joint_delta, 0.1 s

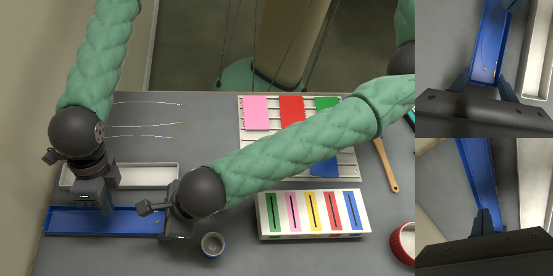R joints 55 -7 -46 44 38 -71 86, 1001 179 924, 23 26 -94, -74 -58 -34, 1. L joints 42 33 -46 72 62 -66 -30, 936 274 868, 26 -33 -91, -78 -63 0, 60. Torso joints 885. Camera 1029 472 1590, -38 -31 -87, -64 77 1

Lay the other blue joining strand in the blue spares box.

R500500500500500500500503 L500500500500500501500497
